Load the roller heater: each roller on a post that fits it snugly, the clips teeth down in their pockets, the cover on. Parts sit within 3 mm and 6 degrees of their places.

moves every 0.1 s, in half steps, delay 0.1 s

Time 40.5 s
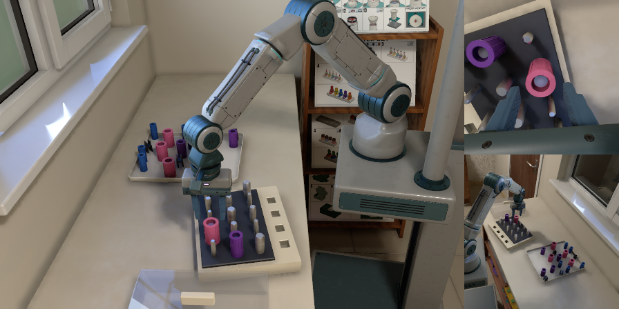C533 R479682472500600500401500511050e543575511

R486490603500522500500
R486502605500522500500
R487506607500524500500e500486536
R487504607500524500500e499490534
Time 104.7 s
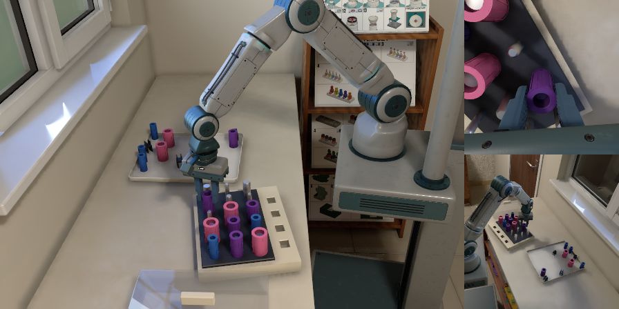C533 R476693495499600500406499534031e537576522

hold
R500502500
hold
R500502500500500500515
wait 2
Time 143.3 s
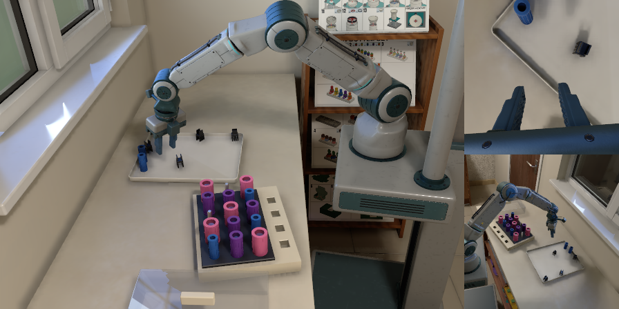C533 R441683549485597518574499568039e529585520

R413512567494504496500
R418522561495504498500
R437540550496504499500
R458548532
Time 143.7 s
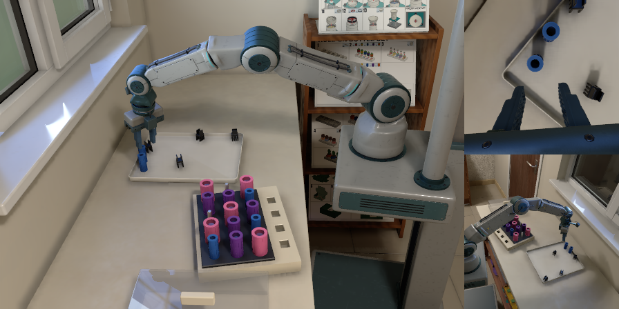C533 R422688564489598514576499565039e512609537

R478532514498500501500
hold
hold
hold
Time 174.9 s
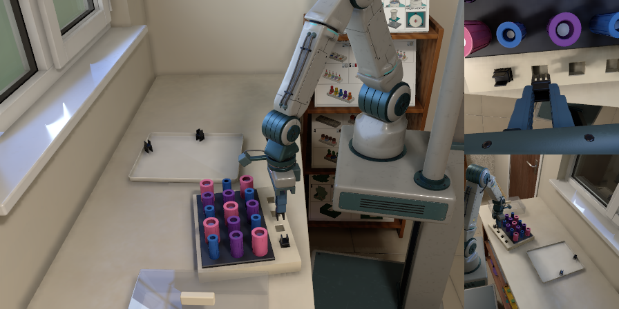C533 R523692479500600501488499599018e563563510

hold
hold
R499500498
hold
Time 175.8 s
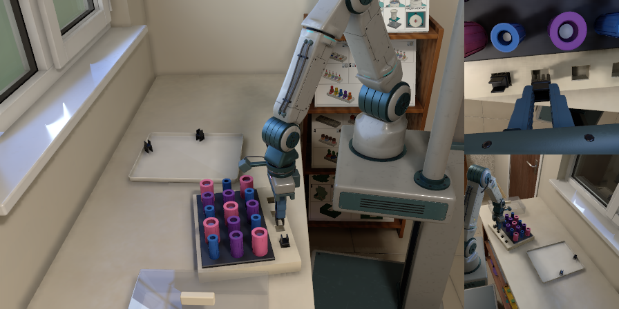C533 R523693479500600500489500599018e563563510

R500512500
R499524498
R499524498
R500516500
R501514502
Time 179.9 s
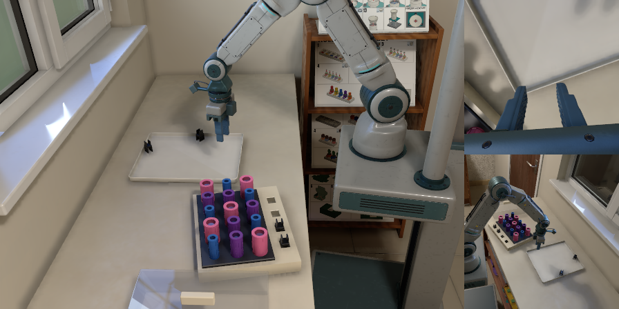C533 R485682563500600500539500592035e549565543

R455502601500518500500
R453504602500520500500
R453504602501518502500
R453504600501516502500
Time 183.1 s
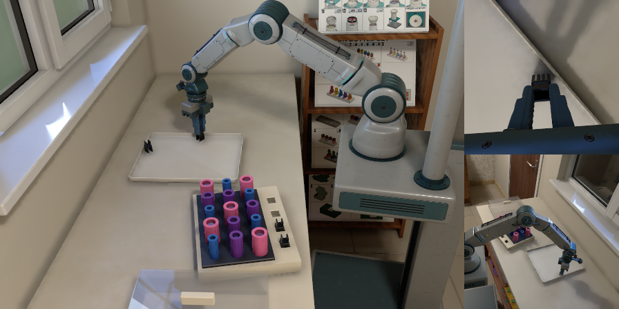C533 R464704611500600501565500576018e523596568

R500482500
R500446500500500500493
R502414495500496500500
R506400487500490500500
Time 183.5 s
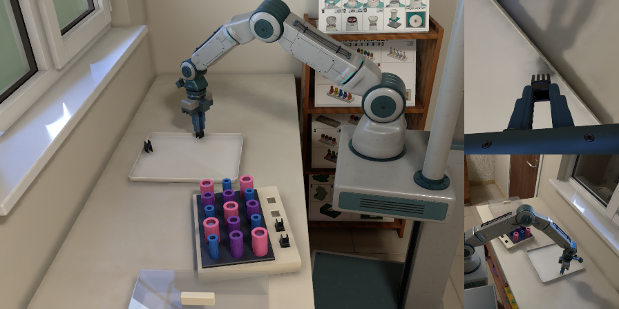C533 R464697611499600501565500576018e526591567

R513402472499486498500
R524414449499484498500
R538436427499484498500
R545460412500484500500
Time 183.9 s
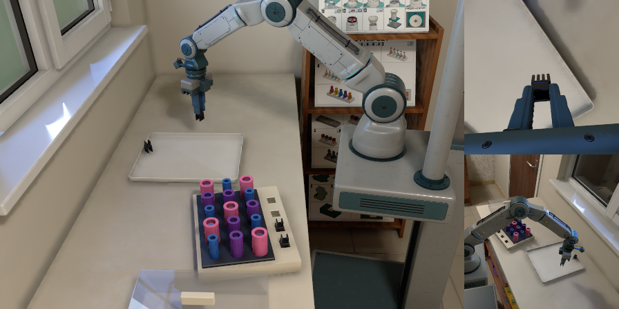C533 R467678603500600501557500582018e535578560

R547480407500484500500
R548494402499482498500
R550500402499482498500
R550500402499482498500
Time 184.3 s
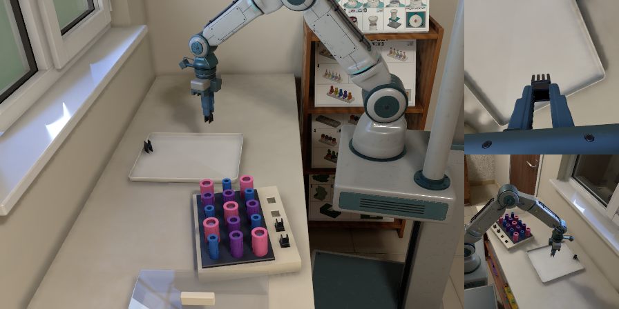C533 R477674583500600501546499589018e546567550

R550498402500482500500
R550500402500482500500
R550500402498482501500
R548500402497482499500
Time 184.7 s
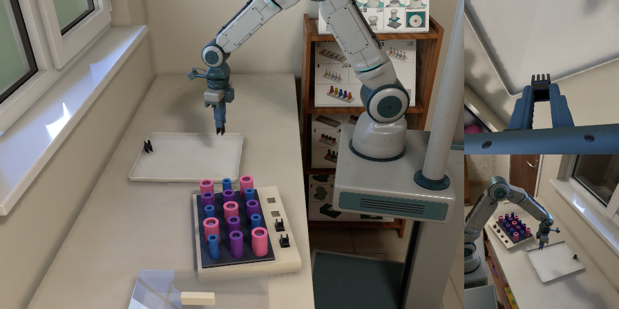C533 R488674562499600501534499594018e556561542

R548500402499482498500
R548500402500480500500
R550500402500480500500
R551500403499482498500
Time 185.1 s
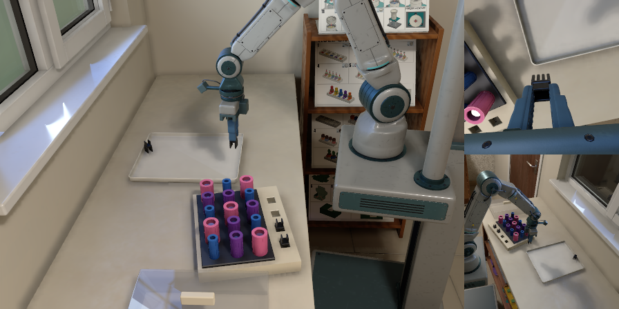C533 R497674541499600501520500598018e564557537

R550500402499482498500
R551500403500482500500
R551500403500482500500
R548500402499484498500
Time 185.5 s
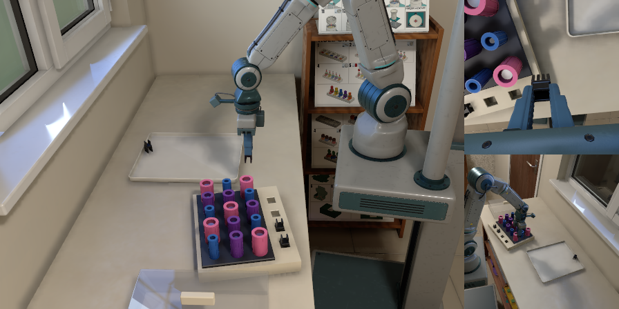C533 R508675521499600501508499600018e571555532

R548500402499484498500
R550502402498484501500
R544520414498484501500
R532554435499484498500
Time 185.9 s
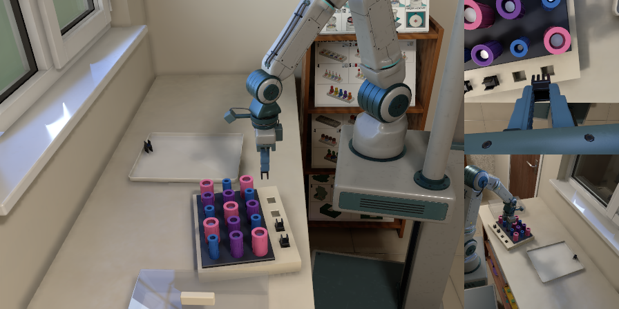C533 R518675500499600500496500600018e573554527

R518578462499488498500
R507584483
R503562497
R501532502
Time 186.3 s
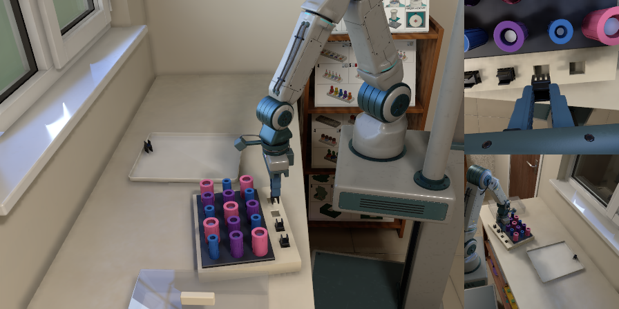C533 R521690493500600500489500599018e562560519

hold
hold
hold
R501510502
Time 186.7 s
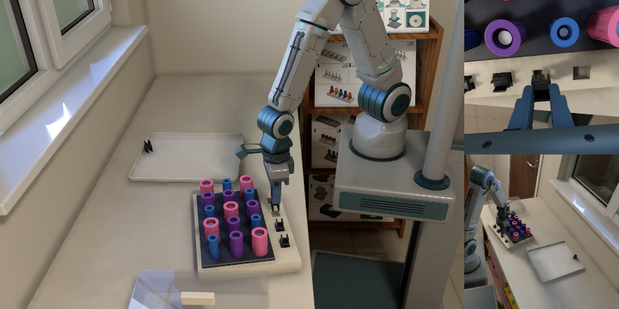C533 R521693493500600500489500599018e562560519

R501522502
R501524502
R500516500
R501514502
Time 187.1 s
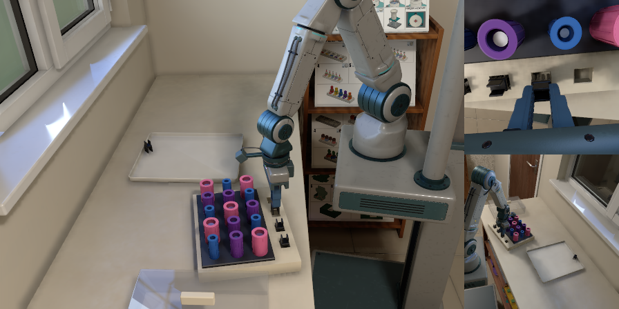C533 R521696493500600500489500599018e559562517

R500518500
R500518500
R500516500
R501510502
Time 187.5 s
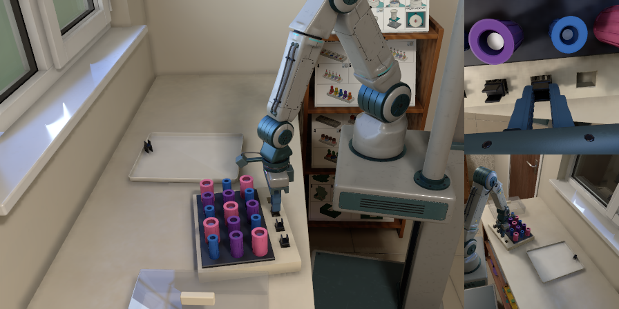C533 R521700493500600500489500599018e556564515

R500504500
hold
hold
R500500500500498500516
hold
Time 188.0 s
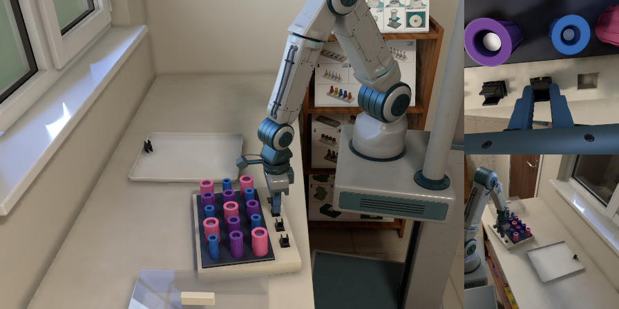C533 R521701493500600500489500599019e556564515

hold
hold
R500480500
R500442500
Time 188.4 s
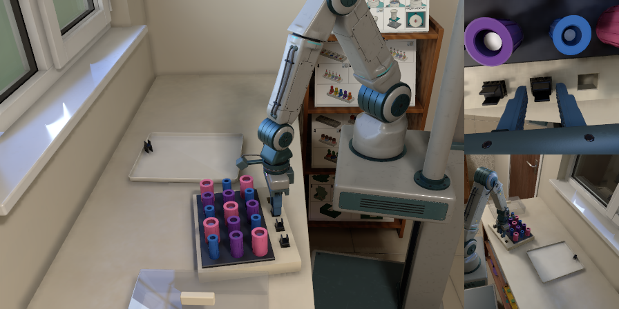C533 R521701493500600500488500599034e557564516

R494412506501502502500
R481404519499504503500
R458422538499510503500
R435454561499516504500
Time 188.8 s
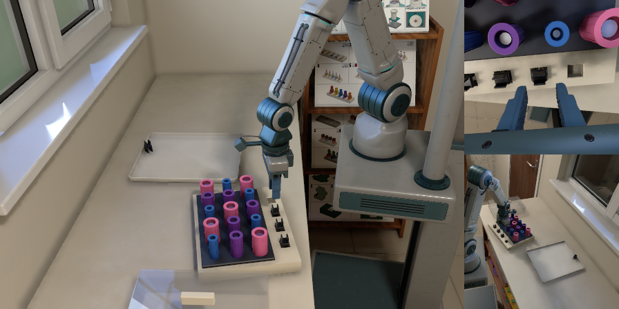C533 R519683496499600500490500600034e568556525

R419484576500520506500
R414498581500522506500
R414502581501522508500
R414504581501524508500
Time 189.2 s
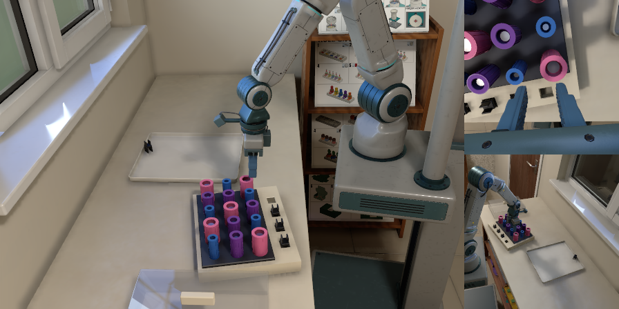C533 R502679512495600500505500600034e563558529

R412506582501524508500
R412504582501524510500e456522507
R414504581503526509500
R416502579503526509500
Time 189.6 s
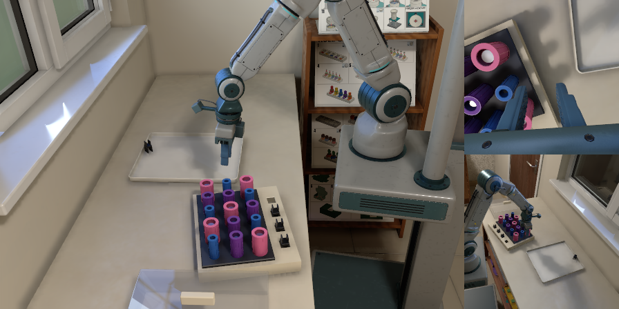C533 R484680529489599502522500597034e553562531

R414504581503526509500
R413504584503526509500
R415504583503526509500
R415504583503526509500
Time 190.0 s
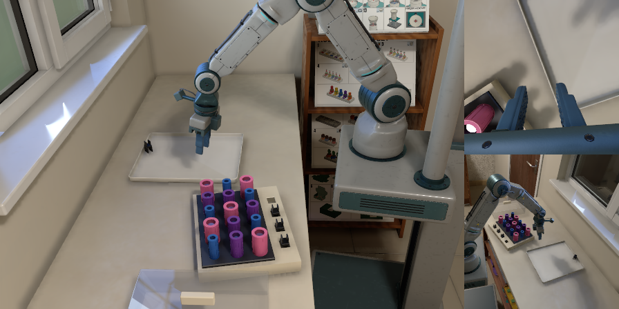C533 R466681547484598507541500591034e543569535

R417504583505526509500
R415504583505526509500
R414502581505526507500
R415502583505524507500
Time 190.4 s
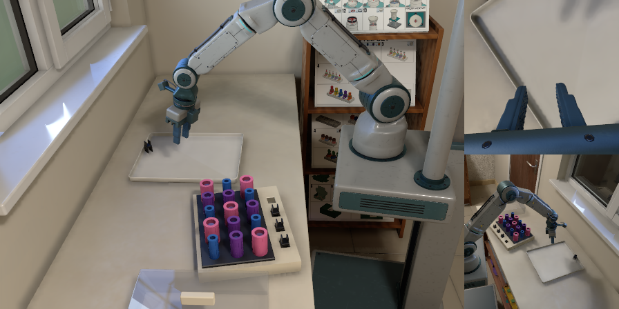C533 R449682564480597514557500582034e531580539

R417504583505524509500
R417504583507524508500
R417512583506522506500
R418524580506522506500
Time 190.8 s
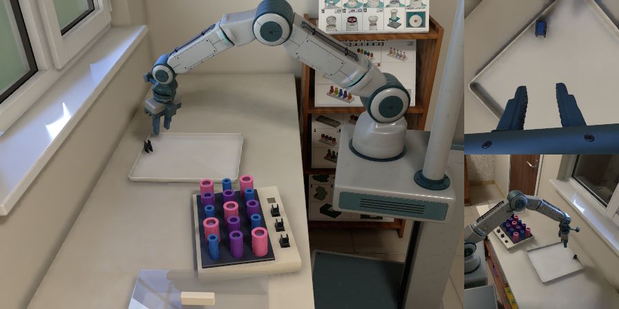C533 R433682580479596520569500572034e522591543

R433542568504520505500
R454560544504514505500
R476556523503508503500
R490530508
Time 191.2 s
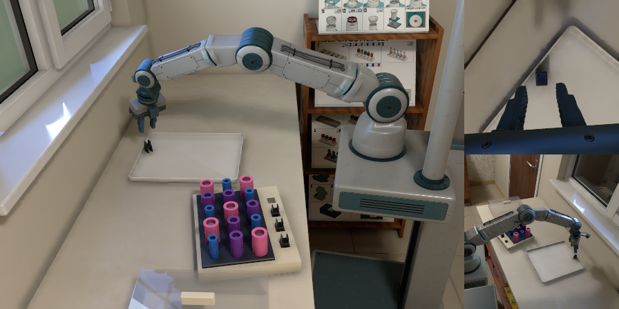C533 R419693594480594527579500561034e511614551

R498506501501502502500
hold
hold
R500520500
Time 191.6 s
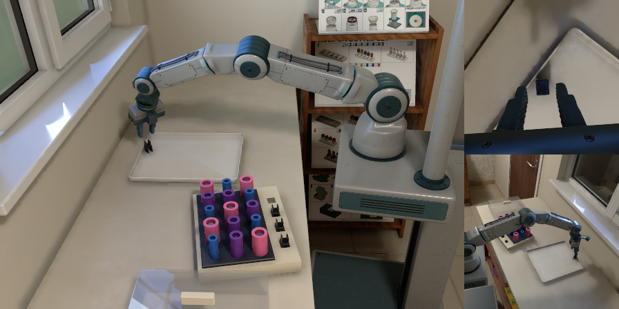C533 R419695595479594528580500560034e511615551

R500540500
R500546500
R500536500
R500520500
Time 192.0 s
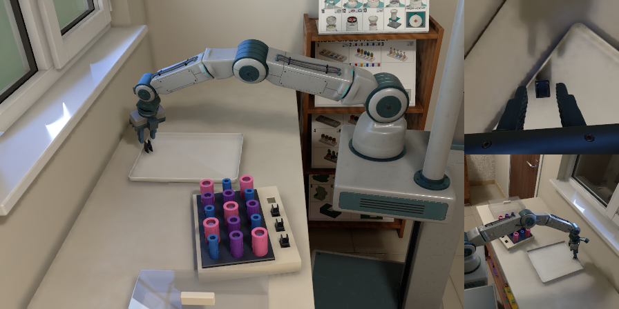C533 R418702595480594528580500560034e509619551

hold
hold
hold
R501500502500498500478
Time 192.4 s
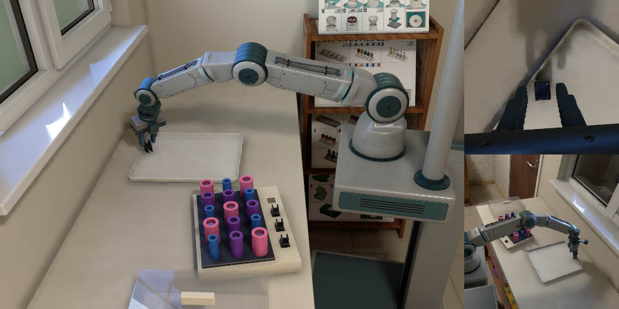C533 R418704595479594528580500560034e509620551

hold
hold
hold
R502480499500502500493
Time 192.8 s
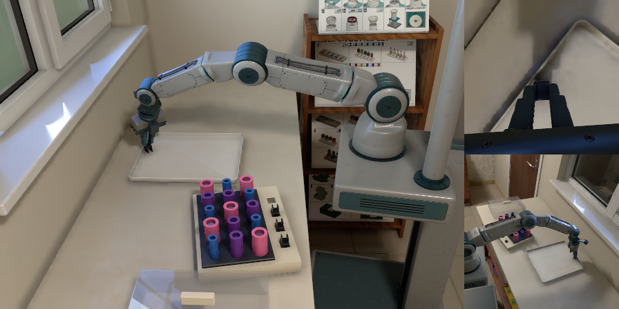C533 R418704595479594527579500561017e509620551

R502444499
R505412496500502500504
R510398492500506500500
R524402479500510500500
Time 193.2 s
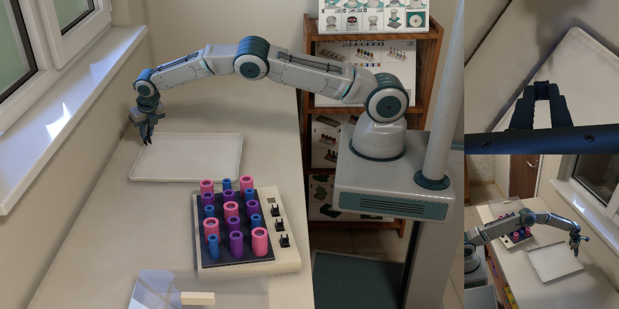C533 R419691594479594528580500560016e512611550

R543412461500510500500
R564436447500510500500
R577460436499510498500
R584482432499512498500
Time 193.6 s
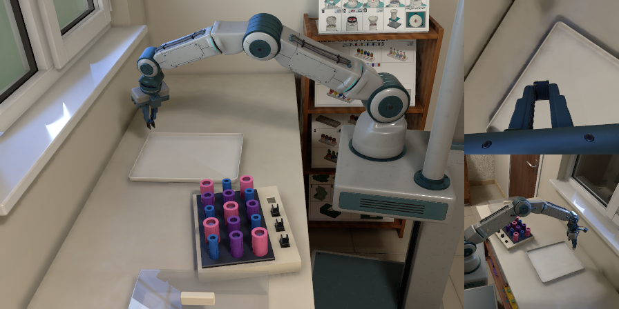C533 R429675586481594529584501554016e521592539

R585494429499512498500
R587498429502512499500
R585500429502512499500
R585500429499512498500
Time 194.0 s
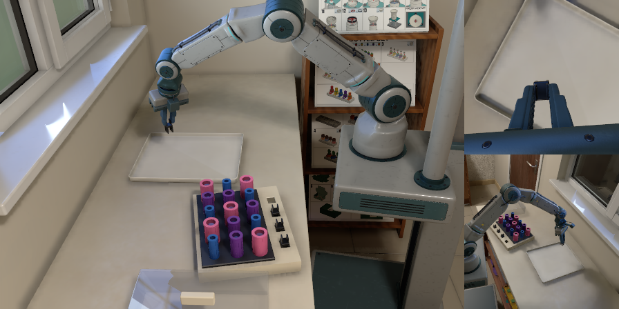C533 R447673571483594531589501546016e534578526

R585500429499512498500
R585500429499512498500
R586500427500512500500
R585500429500512500500
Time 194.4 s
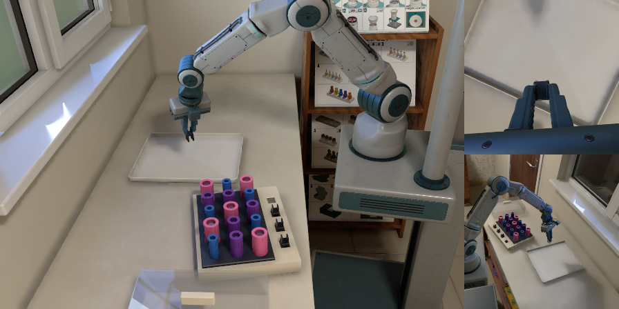C533 R465673555486594532592501538016e546570517

R585500429499512498500
R585500429499512498500
R585500429499512498500
R585498429502512499500e565480468
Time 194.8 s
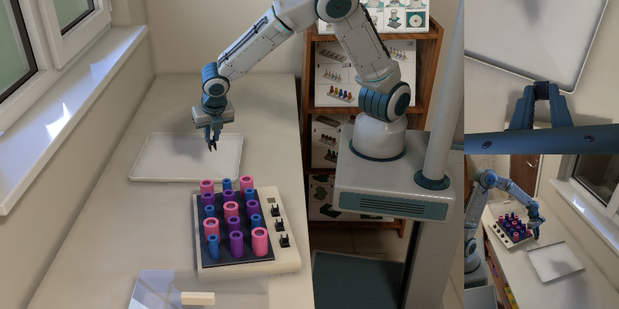C533 R483674540489594532595501530016e560564510

R585500429502512499500e564482471
R586500427500512500500e563484480
R585500429499512498500
R585500429499510498500
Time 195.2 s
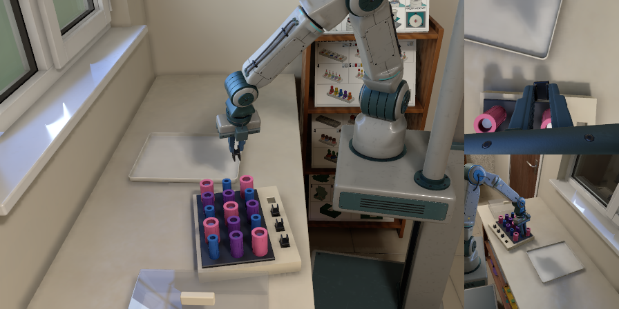C533 R498674527491594534597501523016e570561506

R585502429500510500500
R575522437500510500500
R557554452499510498500
R534578471499508498500
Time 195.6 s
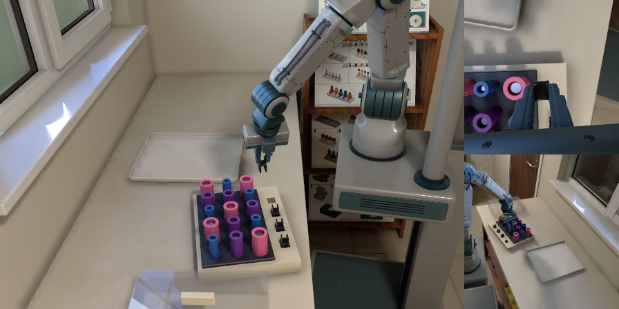C533 R516675512494594534599501516016e581559504

R515584488
R504564499498502501500
R500532500
hold
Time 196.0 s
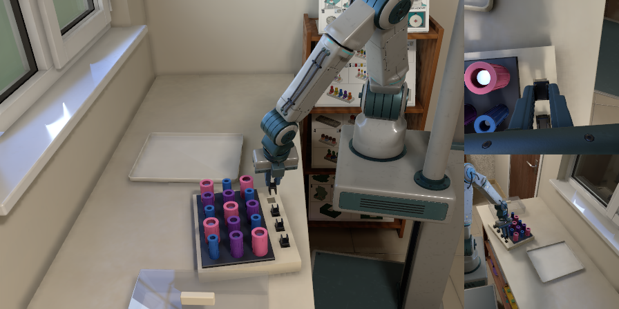C533 R520692508496594534599500511016e576566492

hold
hold
R496502501
R496506501
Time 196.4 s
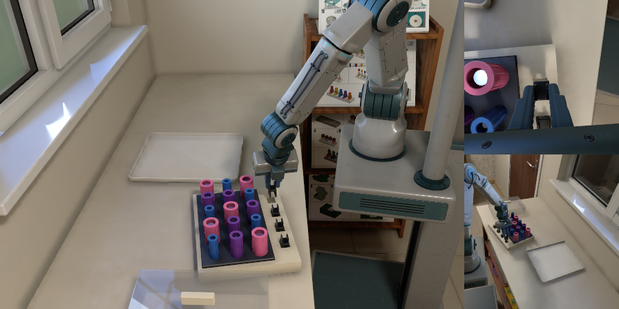C533 R520692508496594534599500512016e576566493

R496514501
R499518503
R501518502
R500516500
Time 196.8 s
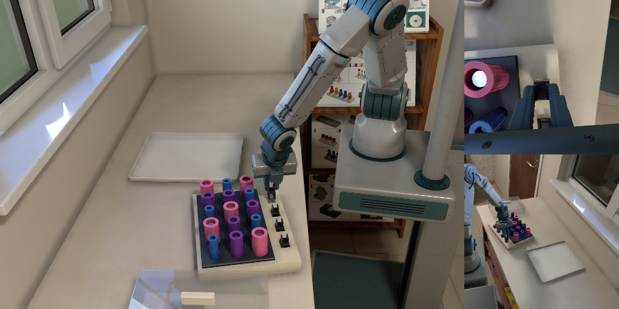C533 R520694508496594534599500512016e574568491

R500516500
R500518500
R500518500
R500516500
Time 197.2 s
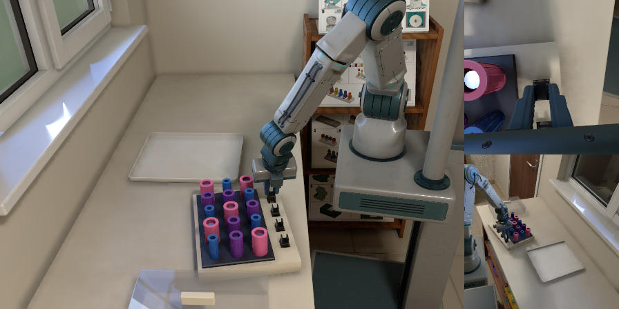C533 R520698508496594534599500512016e572570489

R500510500
hold
hold
R501500502500500500524
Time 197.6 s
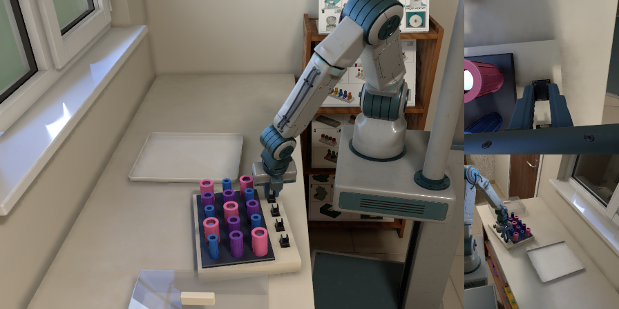C533 R520700508496594534599500512016e571571488

hold
hold
hold
R500494500
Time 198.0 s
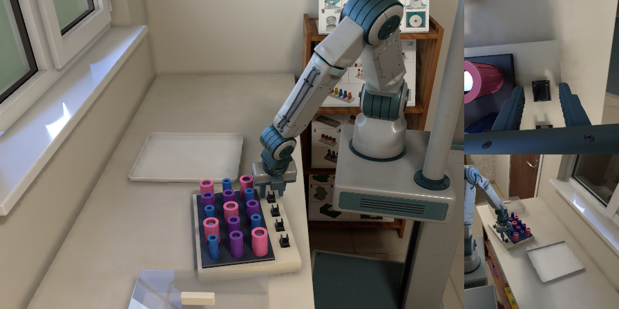C533 R520700509496594534599500512040e571571488

R500462500
R499426496
R495406485500496500500
R487408469500490500500
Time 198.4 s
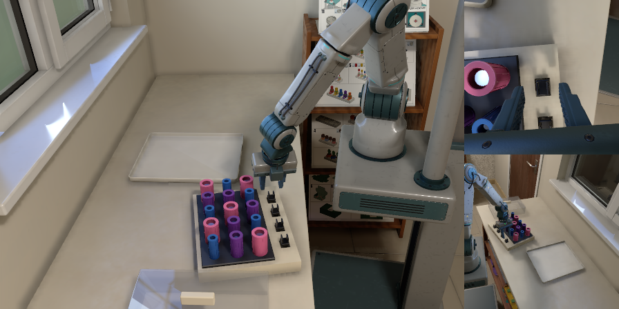C533 R519687507495594534599500513040e578565495

R473434437499478498500
R463462413499468498500
R456484401497464499500
R457494403497462499500
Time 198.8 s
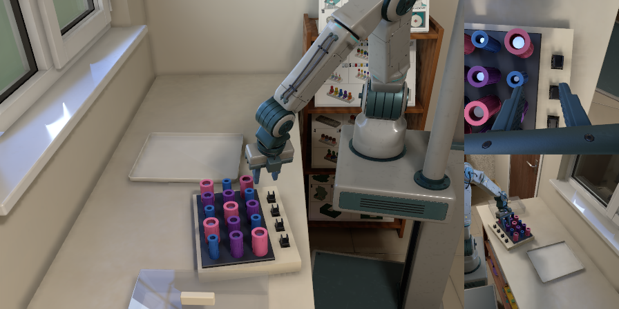C533 R513678494490594532596500529040e581563497

R459496408497462499500
R461498408497460499500
R461498410497460499500
R463496413497462499500
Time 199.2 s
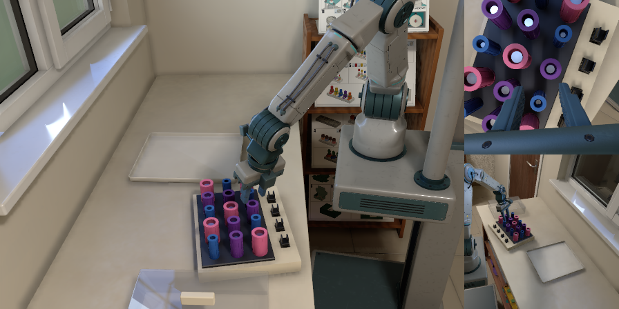C533 R504677472482595526582499558040e576568490

R463496415497462499500
R463496413496462499500
R465498413497462499500
R465498413497462499500
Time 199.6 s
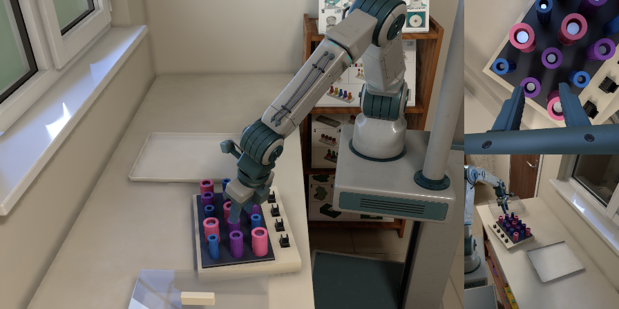C533 R496676454477596519563499578040e571574485

R465498413497460499500
R462496412497460499500
R461496410497462499500
R462498405497462499500
